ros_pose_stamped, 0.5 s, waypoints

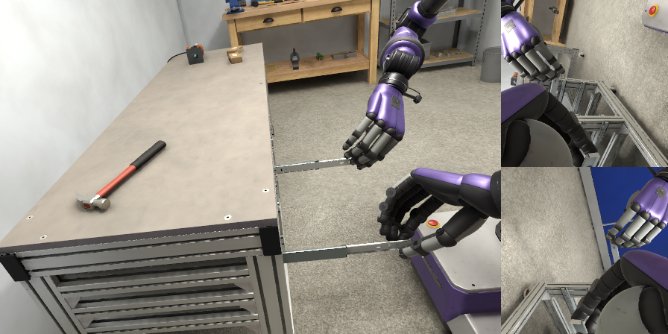R 569 -95 622, 64 0 -76, 0 100 0, 15, tips 26 61 218, 37 102 221, 7 103 219, -22 98 213, -48 101 191. L 569 301 623, 64 0 -77, 0 100 0, 15, tips 26 -61 217, 36 -102 220, 7 -103 219, -22 -99 213, -48 -101 191. Camera 832 874 1208, 9 -86 -50, -99 -1 -15
right_pose: {position: {x: 0.5690, y: -0.0946, z: 0.6216}, orientation: {x: 0.000, y: 0.939, z: -0.002, w: 0.343}}
right_gripper: {position: 0.0150}
right_thumb: {thumb_x: 0.0263, thumb_y: 0.0613, thumb_z: 0.2176}
right_index: {index_x: 0.0370, index_y: 0.1020, index_z: 0.2205}
right_middle: {middle_x: 0.0069, middle_y: 0.1031, middle_z: 0.2194}
right_ring: {ring_x: -0.0218, ring_y: 0.0978, ring_z: 0.2129}
right_little: {little_x: -0.0483, little_y: 0.1010, little_z: 0.1912}
left_pose: {position: {x: 0.5688, y: 0.3012, z: 0.6228}, orientation: {x: 0.000, y: 0.940, z: -0.002, w: 0.342}}
left_gripper: {position: 0.0153}
left_thumb: {thumb_x: 0.0257, thumb_y: -0.0611, thumb_z: 0.2171}
left_index: {index_x: 0.0361, index_y: -0.1024, index_z: 0.2201}
left_middle: {middle_x: 0.0066, middle_y: -0.1028, middle_z: 0.2191}
left_ring: {ring_x: -0.0218, ring_y: -0.0985, ring_z: 0.2129}
left_little: {little_x: -0.0484, little_y: -0.1006, little_z: 0.1912}

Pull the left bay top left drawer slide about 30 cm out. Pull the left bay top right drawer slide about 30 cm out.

right_pose: {position: {x: 0.5291, y: -0.0943, z: 0.6692}, orientation: {x: 0.000, y: 0.939, z: -0.002, w: 0.343}}
right_gripper: {position: 0.0484}
right_thumb: {thumb_x: 0.0262, thumb_y: 0.0443, thumb_z: 0.2176}
right_index: {index_x: 0.0370, index_y: 0.1200, index_z: 0.2195}
right_middle: {middle_x: 0.0069, middle_y: 0.1191, middle_z: 0.2194}
right_ring: {ring_x: -0.0218, ring_y: 0.1205, ring_z: 0.2133}
right_little: {little_x: -0.0484, little_y: 0.1233, little_z: 0.1912}
left_pose: {position: {x: 0.5297, y: 0.3013, z: 0.6695}, orientation: {x: 0.000, y: 0.940, z: -0.001, w: 0.342}}
left_gripper: {position: 0.0474}
left_thumb: {thumb_x: 0.0267, thumb_y: -0.0449, thumb_z: 0.2179}
left_index: {index_x: 0.0371, index_y: -0.1194, index_z: 0.2192}
left_middle: {middle_x: 0.0066, middle_y: -0.1188, middle_z: 0.2191}
left_ring: {ring_x: -0.0218, ring_y: -0.1202, ring_z: 0.2132}
left_little: {little_x: -0.0484, little_y: -0.1235, little_z: 0.1913}
